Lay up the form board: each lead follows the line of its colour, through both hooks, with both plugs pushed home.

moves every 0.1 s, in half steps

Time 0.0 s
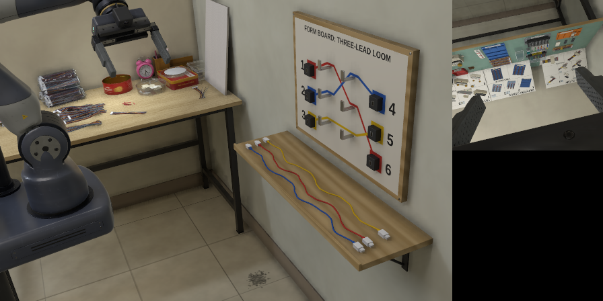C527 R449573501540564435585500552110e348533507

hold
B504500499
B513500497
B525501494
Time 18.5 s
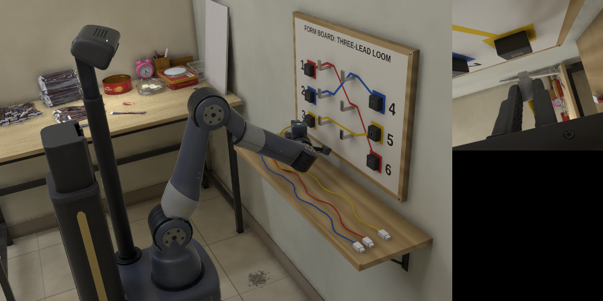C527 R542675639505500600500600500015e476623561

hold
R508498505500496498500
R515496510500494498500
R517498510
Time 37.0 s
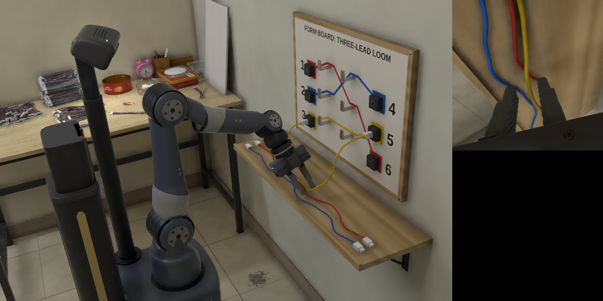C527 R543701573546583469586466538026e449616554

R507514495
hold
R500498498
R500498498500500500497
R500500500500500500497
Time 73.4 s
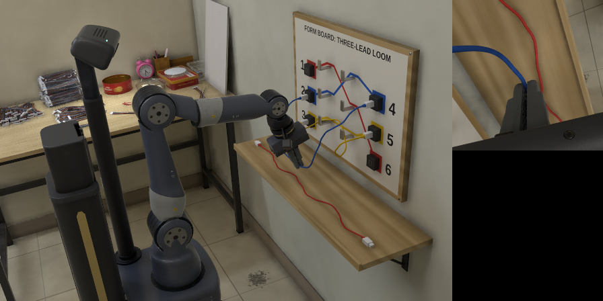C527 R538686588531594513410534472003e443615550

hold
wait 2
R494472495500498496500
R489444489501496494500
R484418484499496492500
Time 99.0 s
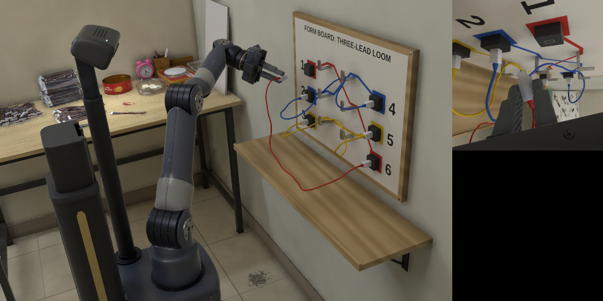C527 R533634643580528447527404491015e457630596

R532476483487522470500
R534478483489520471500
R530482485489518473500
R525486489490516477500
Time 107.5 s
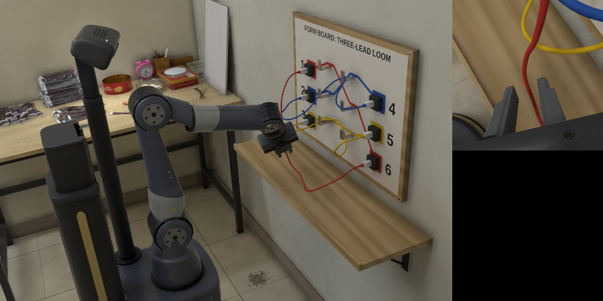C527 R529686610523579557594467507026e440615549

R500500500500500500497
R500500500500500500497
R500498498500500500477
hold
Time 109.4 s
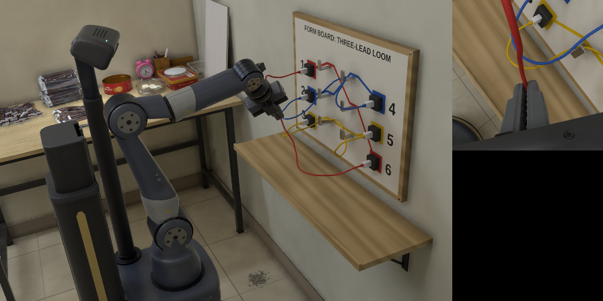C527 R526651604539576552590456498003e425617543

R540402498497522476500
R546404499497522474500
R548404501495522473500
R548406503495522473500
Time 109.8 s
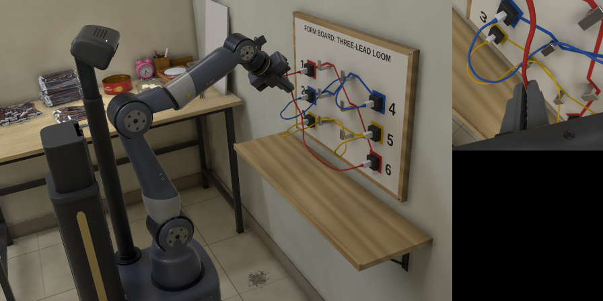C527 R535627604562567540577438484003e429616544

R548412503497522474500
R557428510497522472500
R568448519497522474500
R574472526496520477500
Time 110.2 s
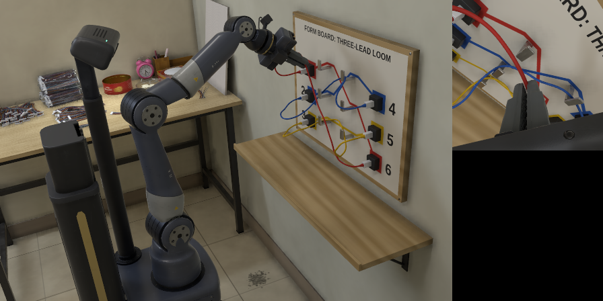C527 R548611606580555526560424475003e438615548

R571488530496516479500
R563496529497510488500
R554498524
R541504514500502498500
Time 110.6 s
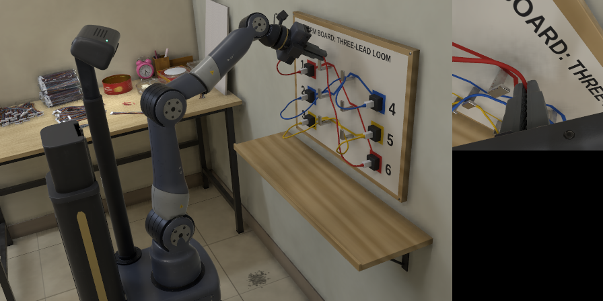C527 R562610612586548518551419472003e449616556

R528508503500506498500
R517510488500510500500
R510516481500512500500
R504532484500508500500
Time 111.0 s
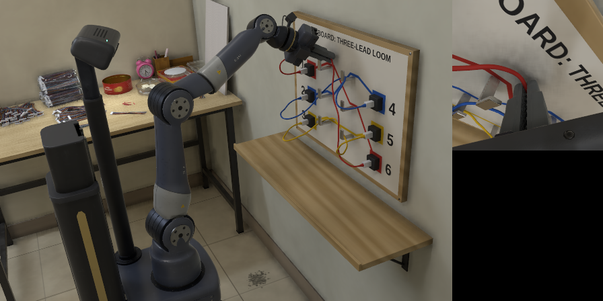C527 R567612610587547512549418469003e452616558

R499548492500504500500
R497554494
R495552493500498500500
R490538483496492498500
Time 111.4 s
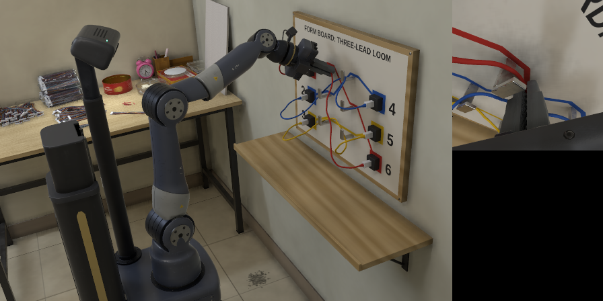C527 R566622609588547511548418468003e448616555

R485522472490484495500
R481512466488480495500
R484512464486480495500
R488514465486480495500
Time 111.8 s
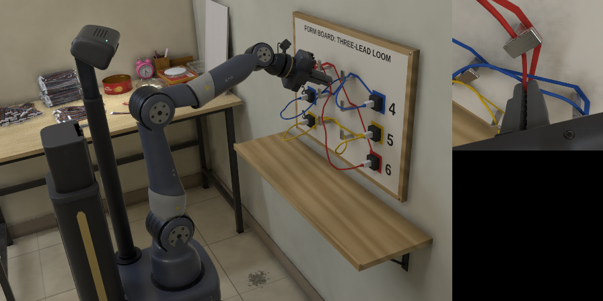C527 R563627603588544519548414481003e440615550

R492516463488478495500
R492516461488478495500
R498514462488480495500
R523510468486482495500
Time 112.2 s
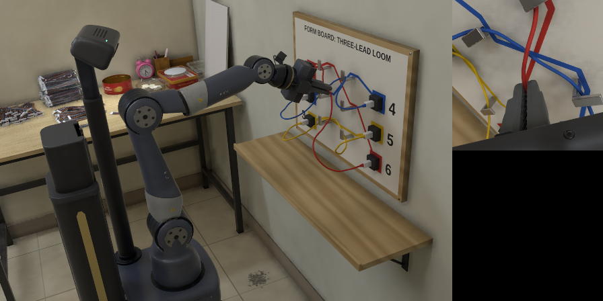C527 R561631595585543529546411497003e434615547

R551506475489482493500
R557506494492488495500
R547508511498496498500
R524516519510504503500
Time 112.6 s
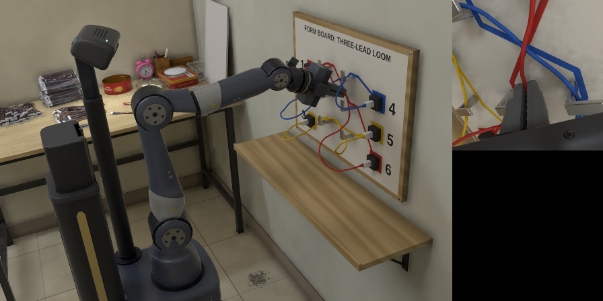C527 R572632594584542534543410506003e442615550

R502520516519510508500
R493522509521512508500
R494522503523512510500
R492522499523512510500
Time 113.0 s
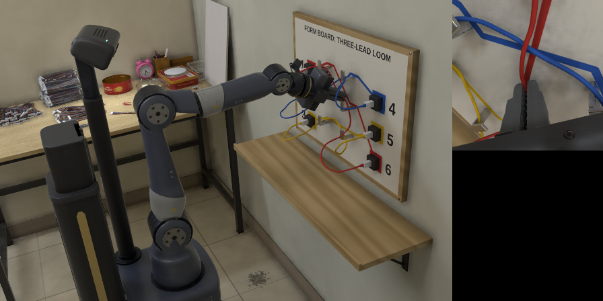C527 R572637596584542534548413488003e443615550

R492520499521510508540
R496514500514506505500
hold
hold
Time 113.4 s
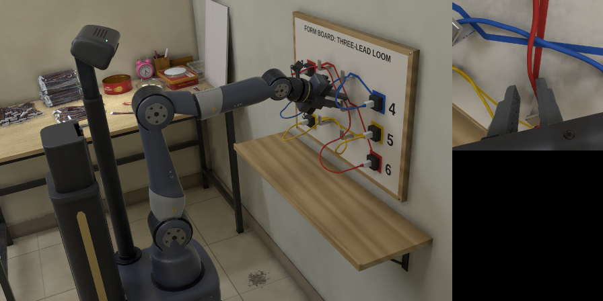C527 R571640596584542535551417477022e442615550

hold
hold
R498496498
R496484498
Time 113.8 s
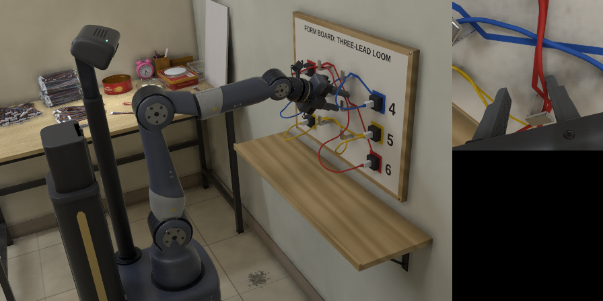C527 R571640596584542535551417477043e442615550

R490470495
R481470492
R469474487
R454476479
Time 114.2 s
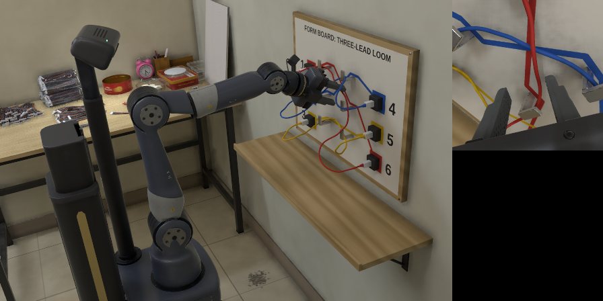C527 R567634595584542535551417477043e438615549

R446472476
R463480484
hold
hold
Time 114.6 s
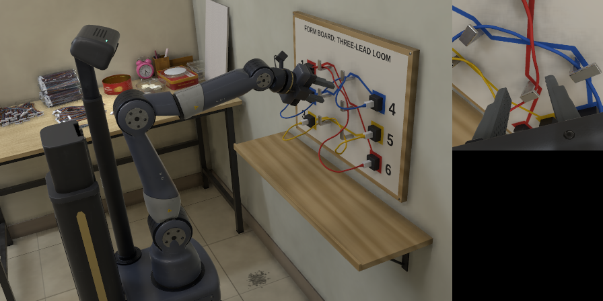C527 R559631591584542535551417477043e431616546

hold
R486496482493498509516
R469492465484494516500
R461488454480490520500
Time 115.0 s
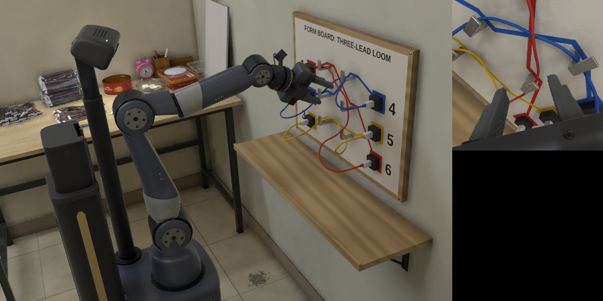C527 R557630589581547534555419481048e429616546

R461488450477488524500
R461488446477488526500
R464490442477488524500
R466490440477488524500
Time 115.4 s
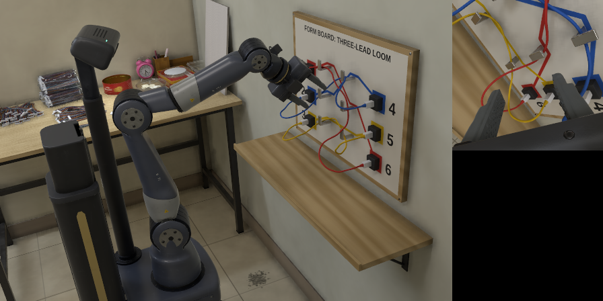C527 R547627577567567531570429501059e430616548

R468490438475488524500
R470490437475486524500
R470490437477486524500
R473490435477486526500
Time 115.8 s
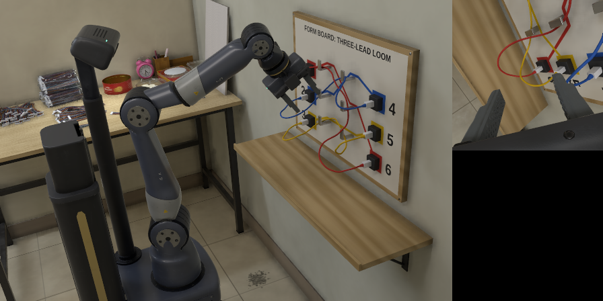C527 R540625563552582524580444520059e436615549

R475490435477488524500
R478492441482488522500
R483494454486490517500
R491498475491496509500
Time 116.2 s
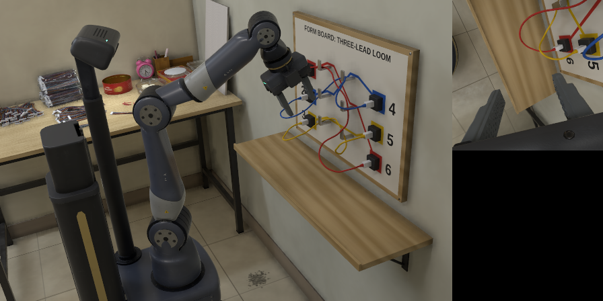C527 R535623551536592516585460534059e444615549

R497500492
R500500498
hold
hold
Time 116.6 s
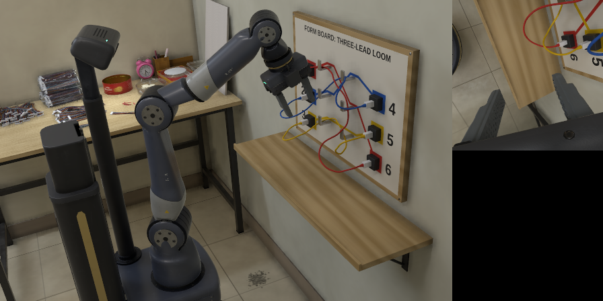C527 R535623550535593514586462535059e445615549

hold
hold
hold
hold
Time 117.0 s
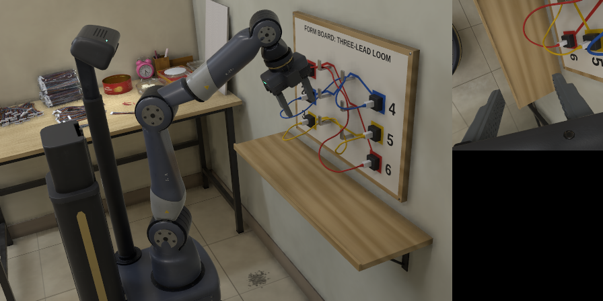C527 R535623550535593514586462534059e445615549

hold
hold
hold
hold
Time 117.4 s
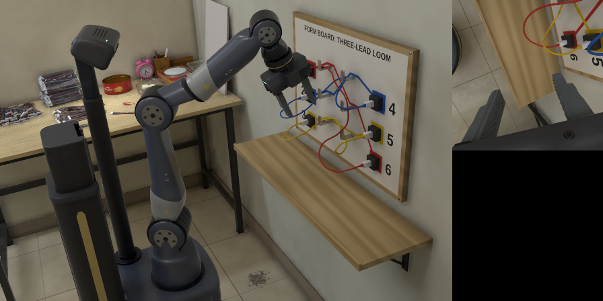C527 R535623550535593514586462534059e445615549

done
